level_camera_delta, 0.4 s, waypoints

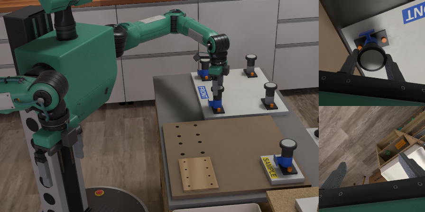R -262 612 829, 0 100 0, 46 0 89, 110. L 207 830 1633, 0 100 0, 44 0 90, 55. Base. Camera 942, -3 48 88, 100 5 0

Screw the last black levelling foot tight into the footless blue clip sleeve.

R500500500500500500500 L499503500499557501489 B500500500
